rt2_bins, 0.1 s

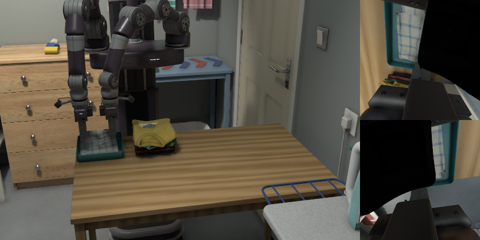R 367 -269 82, -1 0 -100, 100 0 -1, 3. L 370 -149 81, 0 0 -100, -100 0 0, 4. Base. Camera 1996 -184 792, -91 18 -38, 20 98 -1

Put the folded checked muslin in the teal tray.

0 123 128 124 128 128 128 255 124 128 124 128 128 128 239 128 128 128
